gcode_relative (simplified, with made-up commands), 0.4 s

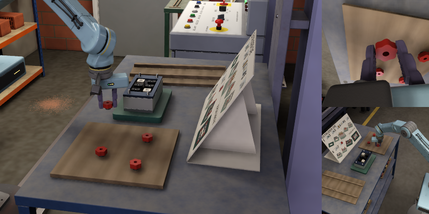R 660 -238 92, 1 1 -100, 93 38 1, 29. Base. Camera 1025 -1317 615, -16 89 -43, 98 18 0

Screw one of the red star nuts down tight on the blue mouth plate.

G91 G1 X28.2 Y78.4 Z21.3 A-0.1 B-0.1 C2.5 S0.0
